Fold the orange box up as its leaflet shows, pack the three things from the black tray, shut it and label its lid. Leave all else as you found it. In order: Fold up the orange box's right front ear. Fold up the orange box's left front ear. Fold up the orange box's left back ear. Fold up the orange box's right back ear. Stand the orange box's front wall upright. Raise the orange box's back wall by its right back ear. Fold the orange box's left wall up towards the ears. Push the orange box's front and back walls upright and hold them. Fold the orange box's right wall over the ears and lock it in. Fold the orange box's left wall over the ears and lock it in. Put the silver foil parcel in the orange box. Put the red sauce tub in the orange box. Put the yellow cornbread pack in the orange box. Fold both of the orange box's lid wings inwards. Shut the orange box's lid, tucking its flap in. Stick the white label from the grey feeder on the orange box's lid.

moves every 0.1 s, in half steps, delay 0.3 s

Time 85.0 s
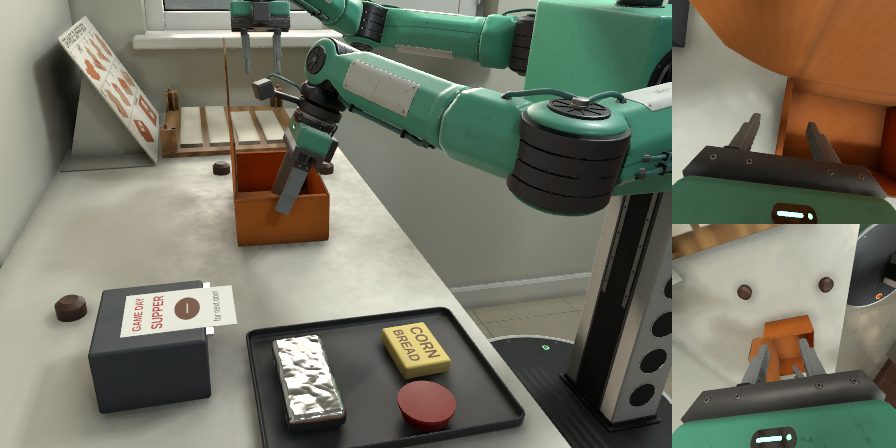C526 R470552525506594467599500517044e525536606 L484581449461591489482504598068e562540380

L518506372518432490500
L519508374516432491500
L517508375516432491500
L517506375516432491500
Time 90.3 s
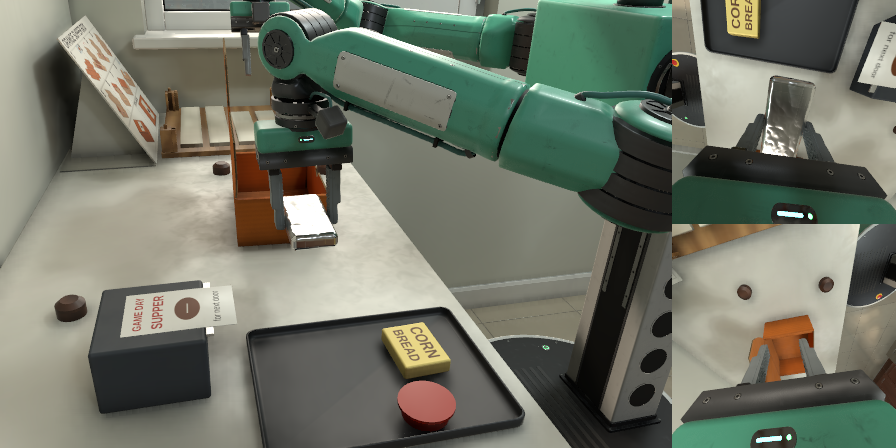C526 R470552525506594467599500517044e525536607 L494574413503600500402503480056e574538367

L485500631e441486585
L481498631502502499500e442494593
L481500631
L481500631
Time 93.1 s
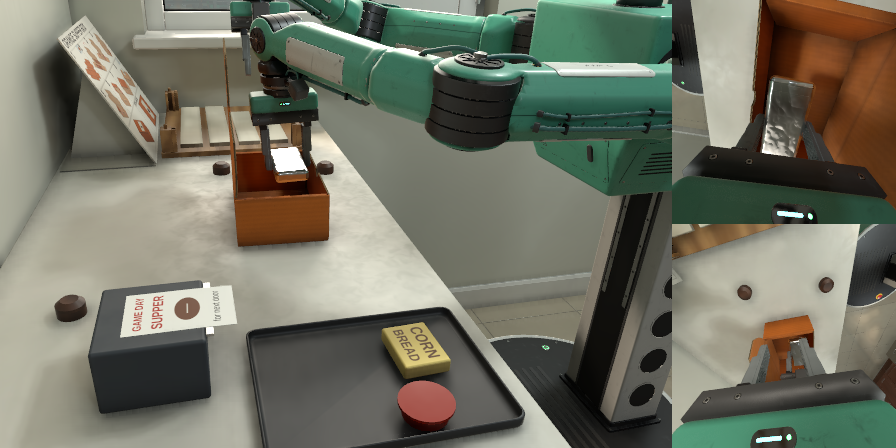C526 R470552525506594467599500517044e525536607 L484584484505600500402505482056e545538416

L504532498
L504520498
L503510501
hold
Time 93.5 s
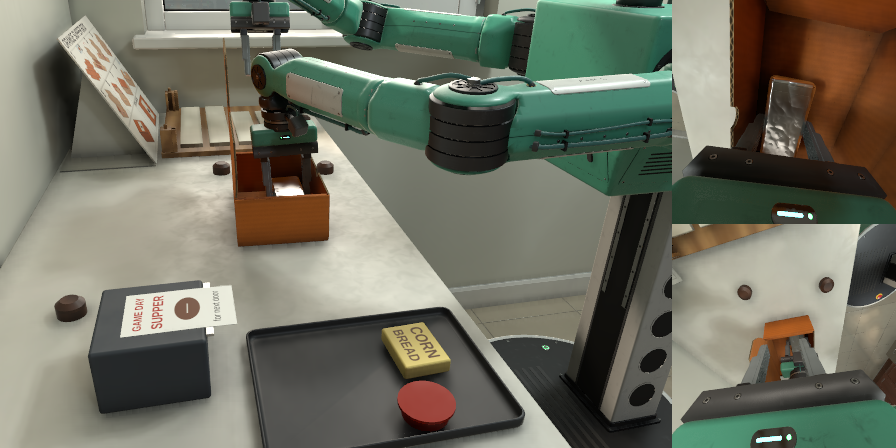C526 R470552525506594467599500517044e525536607 L484597484505600500402505483056e545544415

hold
L502502499
L502498499500500500500
hold
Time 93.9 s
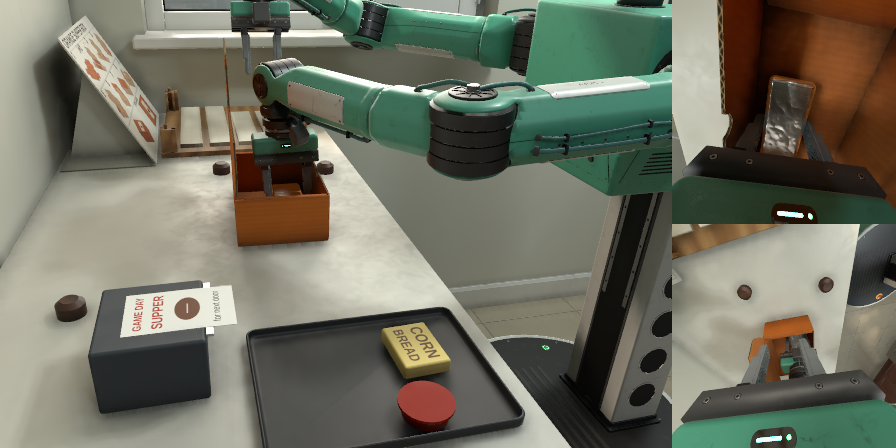C526 R470552525506594467599500517044e525536607 L484600484505600500402505483057e545546415

hold
hold
L502498499500500500506
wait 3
L504496498
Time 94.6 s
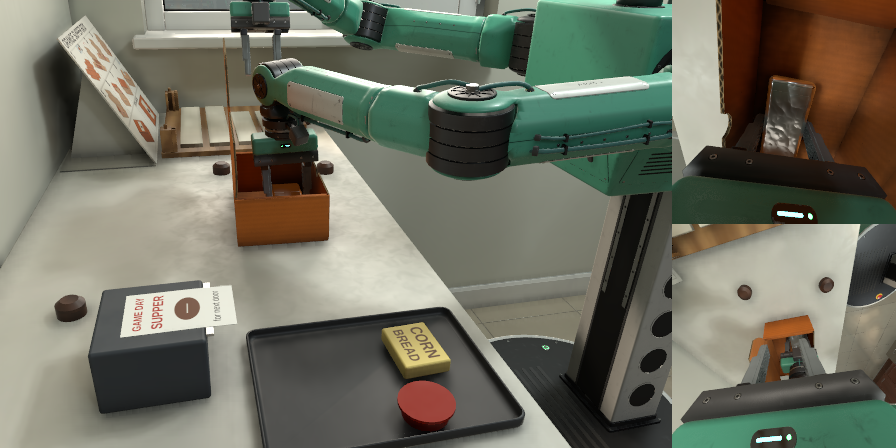C526 R470552525506594467599500517044e525536607 L484600484505600500402505483062e545546416

L501468497502500499500
L499432498
L498398496
L500384489
L511412451496502500500
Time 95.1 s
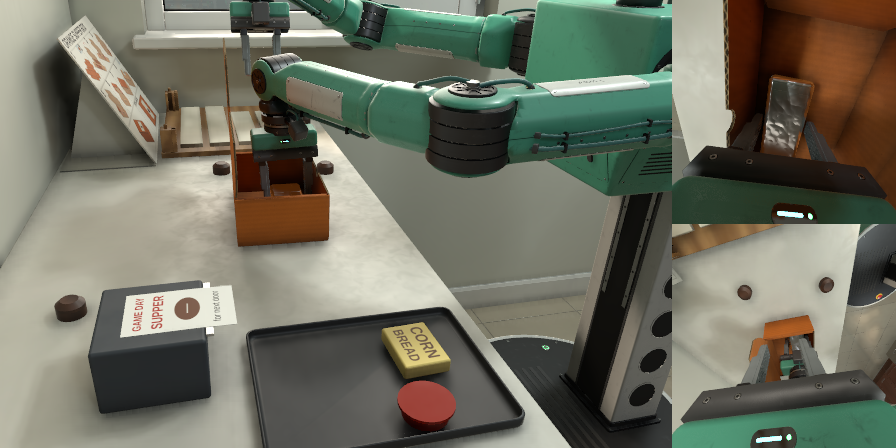C526 R470552525506594467599500517044e525536607 L483596484505600501402505483063e545545416

L530460404494506501500
L541492375494506501500
L545502369492506501500
L545506373491508500500
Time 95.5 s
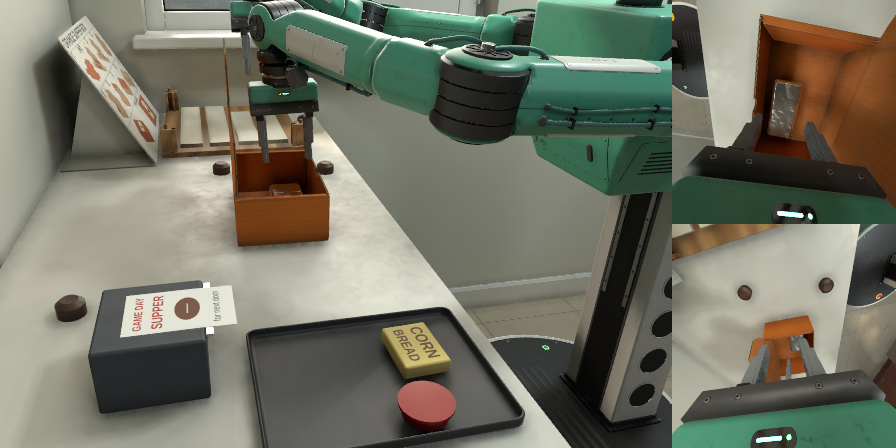C526 R470552525506594466599500517044e525536607 L485576477505600498401505484063e546534413

L546506375491508500500
L545506373491508500500
L544506372491508500500
L544504372491508500500
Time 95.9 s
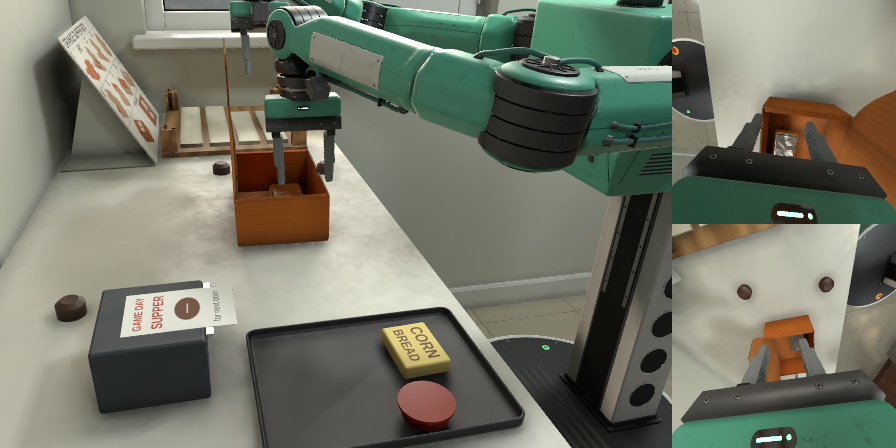C526 R470552525506594467599500517044e525536607 L494577450504600493401503489063e555533390

L545504373491508500500
L543504374492508501500
L543504374492506501500
L545504373489506500500
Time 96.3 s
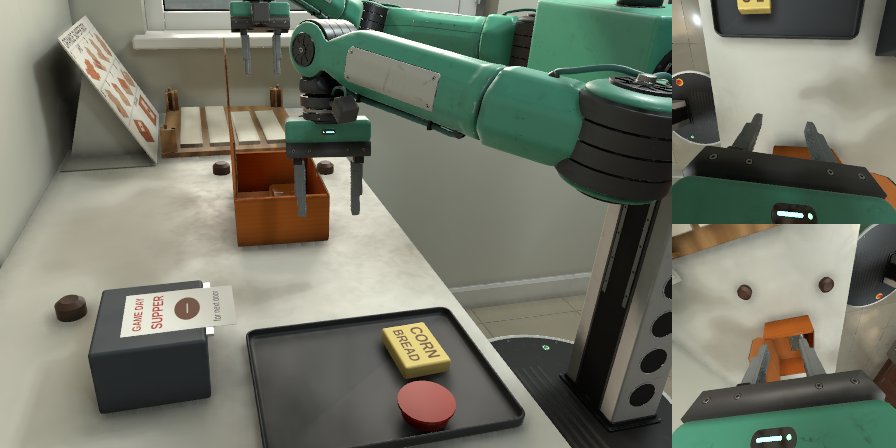C526 R470552525506594467599500517044e525536607 L503578423503599486400502495063e569534371

L543504374489508500500
L543504374491508500500
L544504376492508501500
L544504376492506501500e580498463
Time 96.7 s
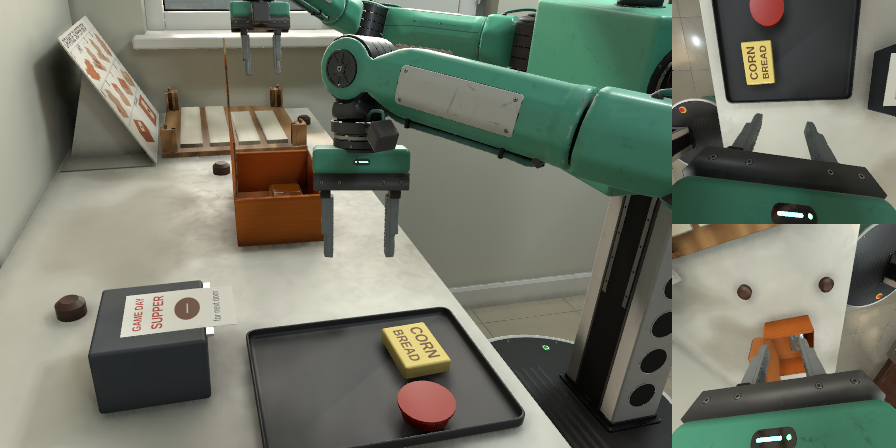C526 R470552525506594467599500517044e525536607 L512580396501598480400501500063e586535357

L542504377492506501500
L536502397492506501500
L526502425494504501500
L515500459496502500500
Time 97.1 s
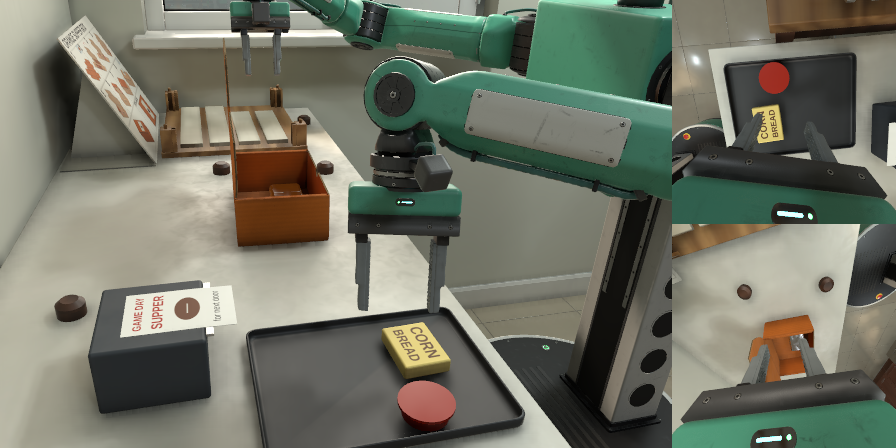C526 R470552525506594467599500517044e525536607 L521581369499597474400500505063e605535347

L506498484
hold
hold
hold
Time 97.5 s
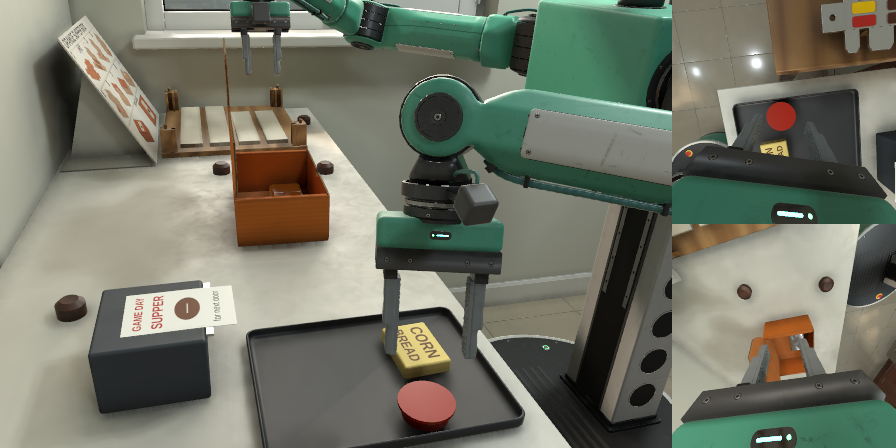C526 R470552525506594467599500517044e525536607 L525582355498596471400500508063e615536343

hold
hold
L500498504
hold
L502498504
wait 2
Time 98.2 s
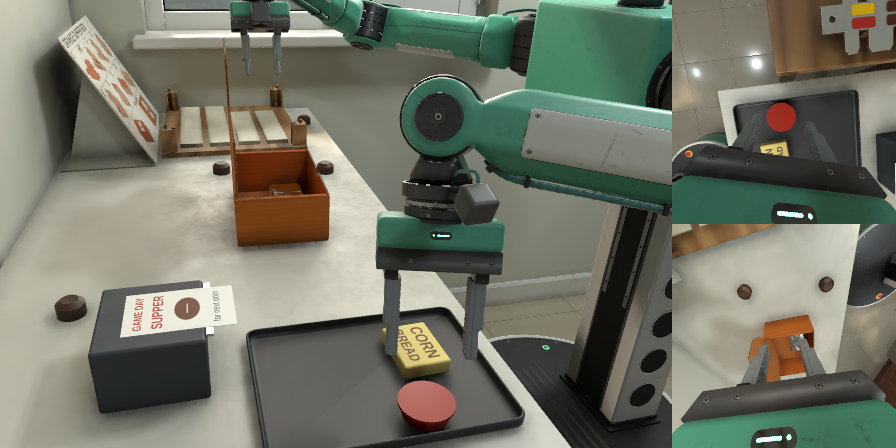C526 R470552525506594467599500517044e525536607 L525582355498596471400500508063e616536343

L504536500500492500506
L506572499500484500500
L506580499500486500500
L504564500
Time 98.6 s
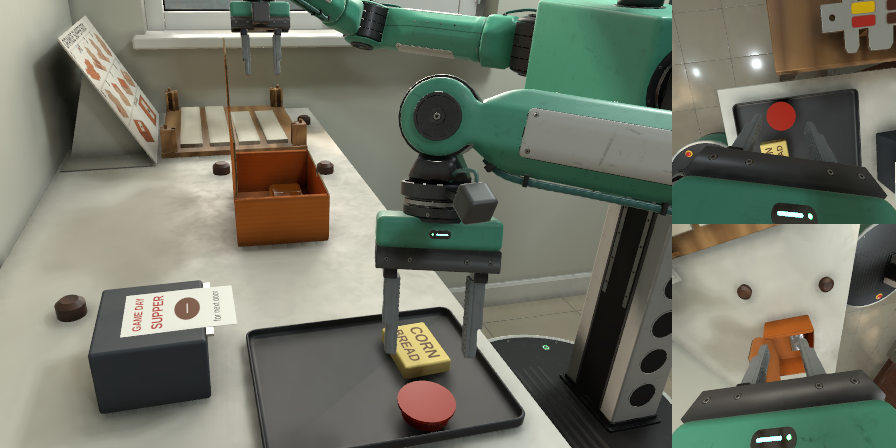C526 R470552525506594467599500517044e525536607 L525582356498596471400500508063e615536343

L503536501
L503514501
hold
hold
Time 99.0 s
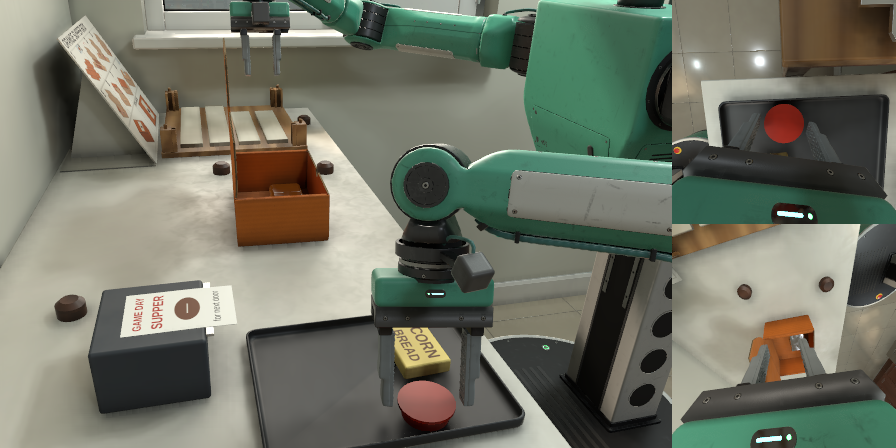C526 R470552525506594467599500517044e525536607 L526598355501596471400500500069e615541343

hold
L501496502500500500485
hold
hold
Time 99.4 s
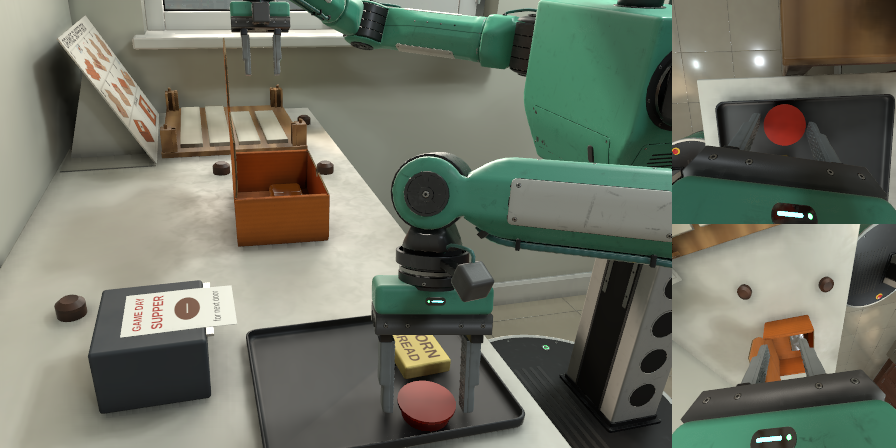C526 R470552525506594467599500517044e525536607 L526599355500596471400500500069e615541343

hold
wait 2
L503484501
L501456502
Re498498496 L500424504500518500500e502472499
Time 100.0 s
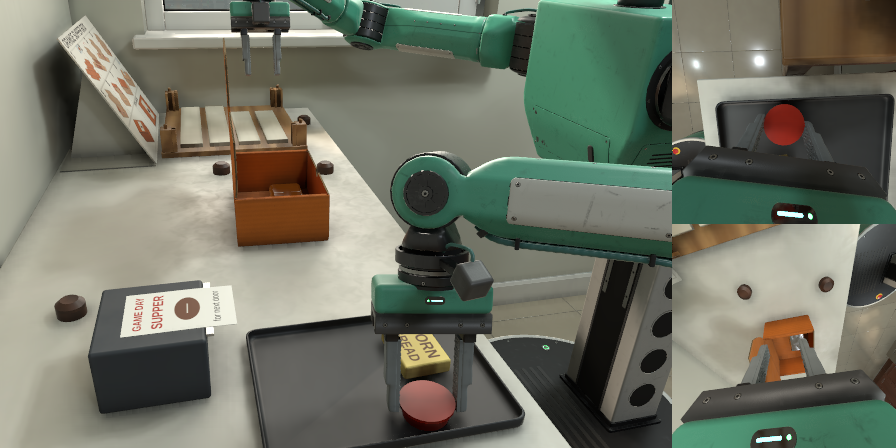C526 R470552525506594467599500517044e525536607 L526599355500596471400500500056e615541343

L496396511500548500500
L485402535500562500500
L466436578500558500500
L450470611500546500500
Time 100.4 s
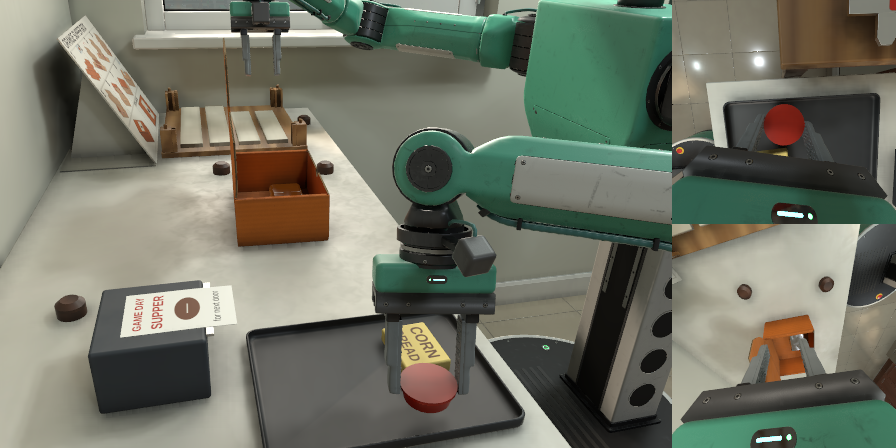C526 R470552524506594467599500517044e525536607 L526591356499596471400500505056e616538343

L445488624500536500500
L446496626500532500500e415492535
L448496625500530500500e410486544
L448496625500530500500
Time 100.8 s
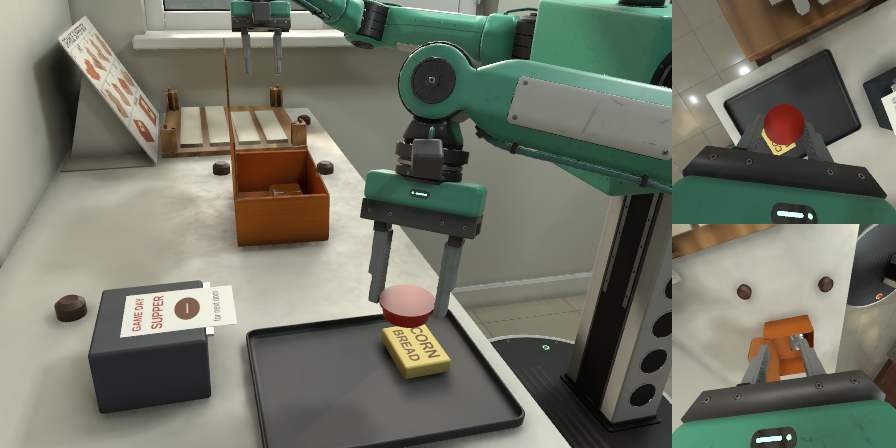C526 R470552525506594467599500517044e525536607 L519576370487596473410500544056e610534345

L447496624500530500500
L447496624503530501500
L447496624503530501500
L447498624501530502500
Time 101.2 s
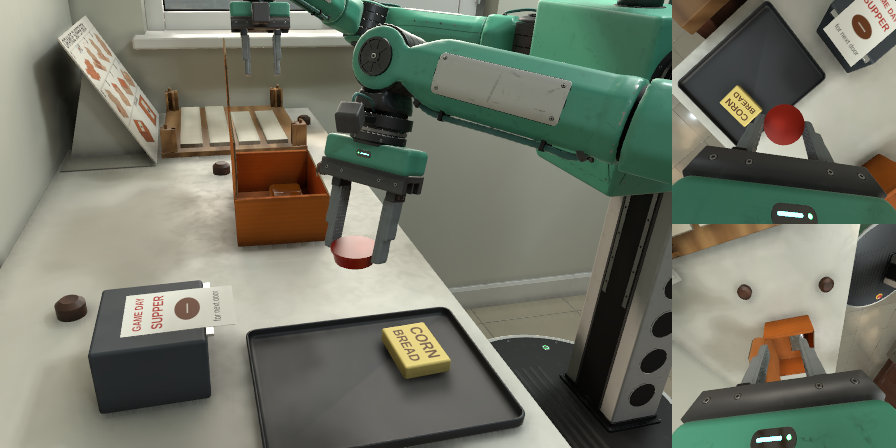C526 R470552525506594467599500517044e525536607 L508576396482596477423501564056e592532353

L447498624500530500500
L447496624500530500500
L447496624501530502500
L448496625501530502500
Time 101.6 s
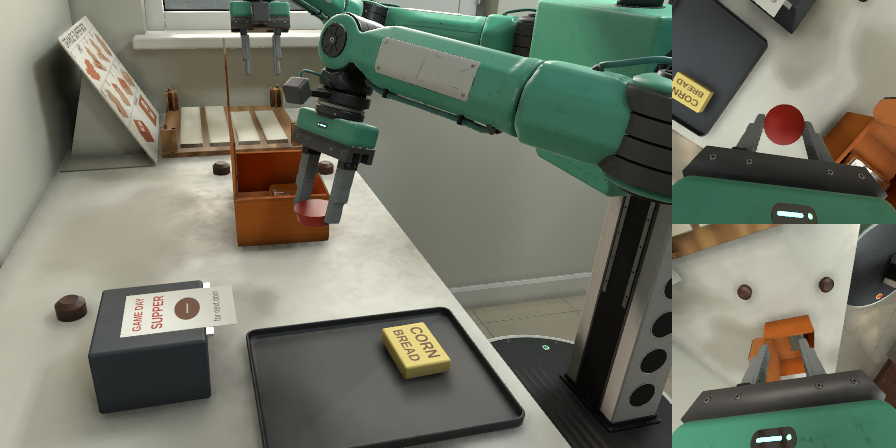C526 R470552525506594467599500517044e525536607 L496575423477596482439501579056e574531367

L449496623501530502500
L449496623501530502500
L449496623501530502500
L455504602501526502500
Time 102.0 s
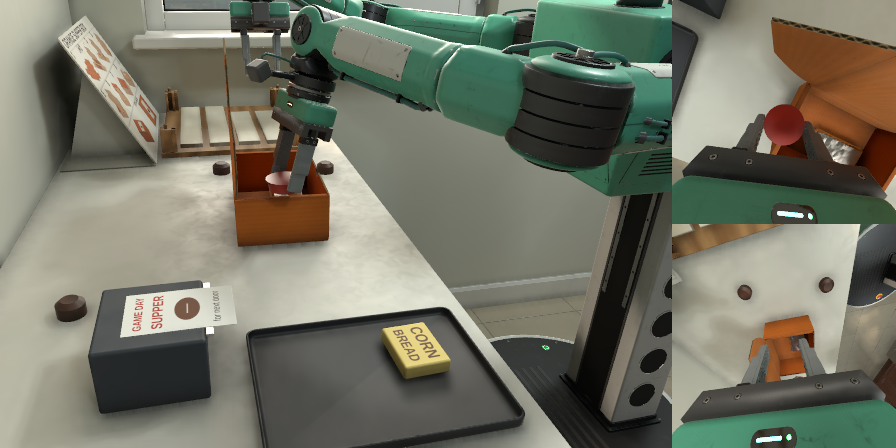C526 R470552525506594467599500517044e525536607 L484575449474596487458501591056e558531386

L465518570501518502500
L480522533501510502500
L491512510
hold
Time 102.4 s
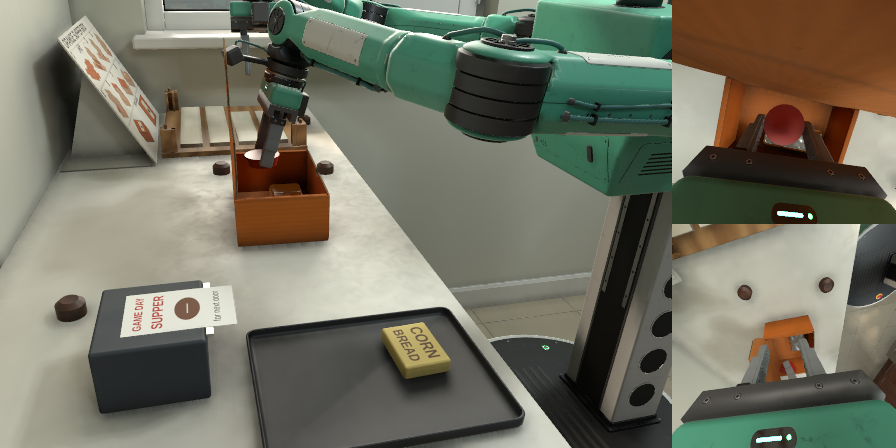C526 R470552525506594467599500517044e525536607 L473575475472596493478501598056e548531407

L502498499
hold
hold
hold
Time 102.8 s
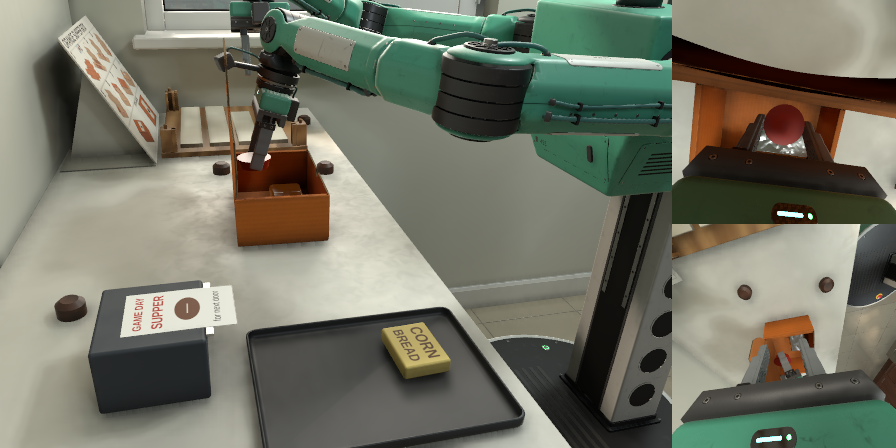C526 R470552525506594467599500517044e525536607 L470579480471596494482501598056e546532412

hold
hold
L504498494
hold
hold
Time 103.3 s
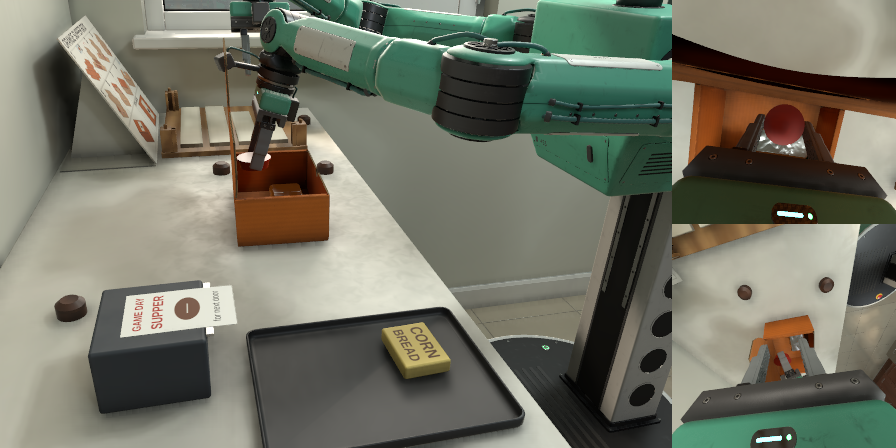C526 R470552525506594467599500517044e525536607 L470579480471596494482501598056e546532412

hold
L501520497
L500546496
L500566496
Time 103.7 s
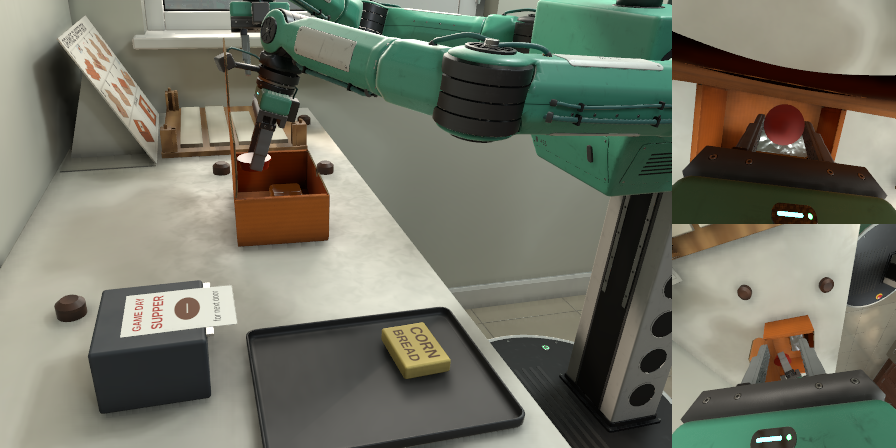C526 R470552525506594467599500517044e525536607 L470579479471596494482501598056e547532411

L501570497
L504562498
L504548498
L504532498
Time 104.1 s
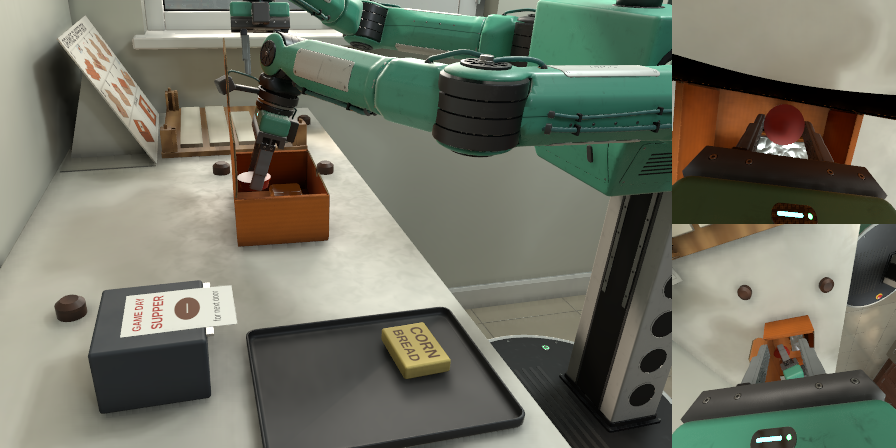C526 R470552525506594467599500517044e525536607 L469589479471596494482501598056e546537411

L504522498
hold
hold
hold
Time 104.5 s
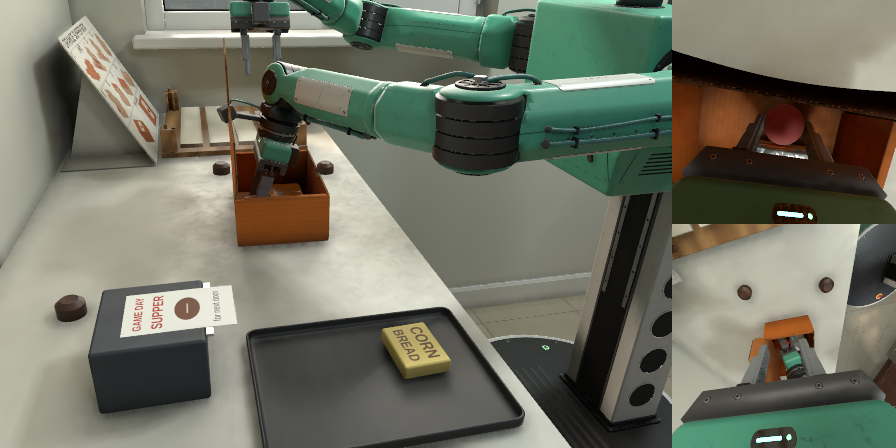C526 R470552525506594467599500517044e525536607 L469599479471596494482501598056e546543411

L501500497500500500500
hold
hold
hold
L502498499
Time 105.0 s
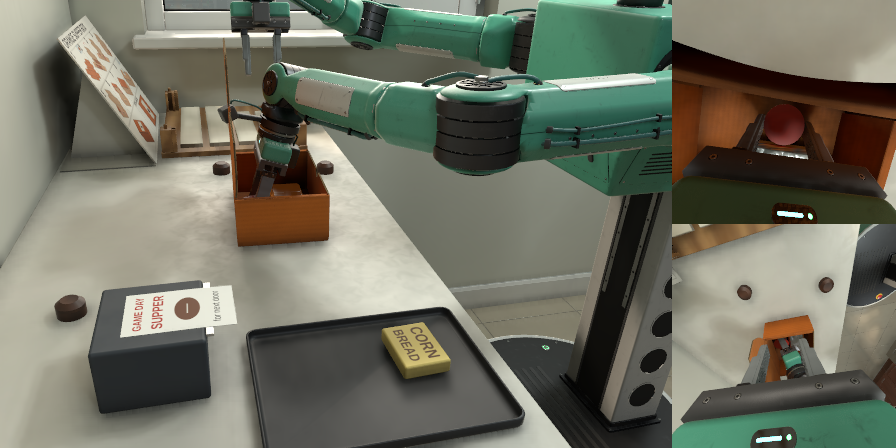C526 R470552525506594467599500517044e525536607 L469599479471595494482500598055e546543411

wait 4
L504498498500500500533
hold
hold
hold
L508482499
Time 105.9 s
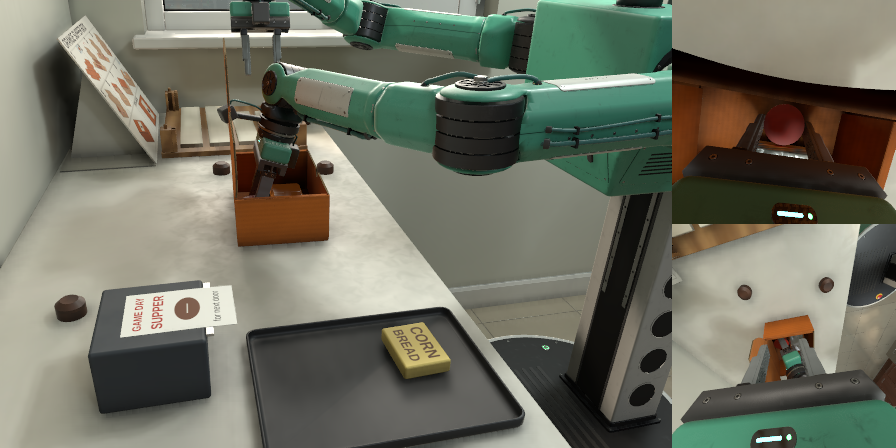C526 R470552525506594467599500517044e525536607 L469599479471595494482500598064e546543411

L518454501
L528420503
L535394504501500497500
L542402482
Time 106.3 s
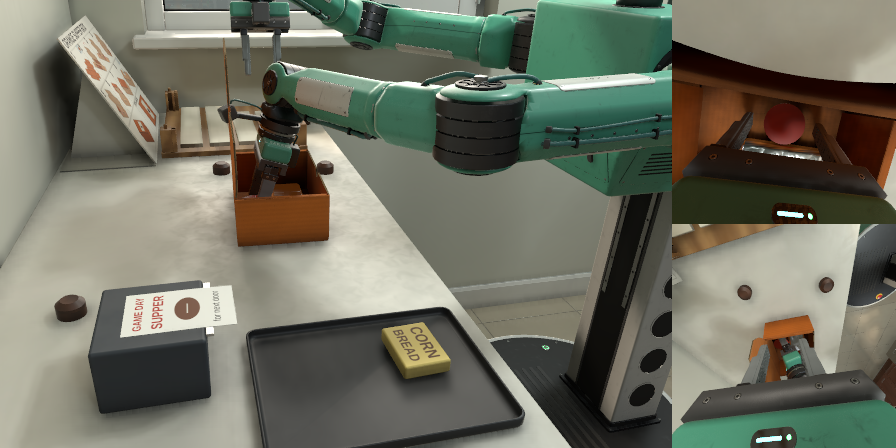C526 R470552525506594467599500517044e525536607 L470598479471595494482501598088e547542411

L552440440502500495500
L558476403502498490500
L558496387502496490500
L558506383502496490500
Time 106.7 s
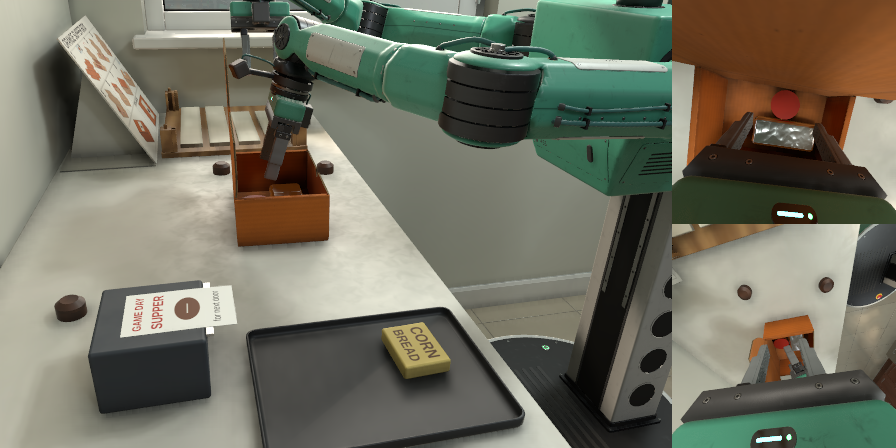C526 R470552525506594466599500517044e525536607 L476579478471596495482500598088e548532406

L561510384501498488500
L560508382501498488500
L558508383502496490500
L558508383502496490500
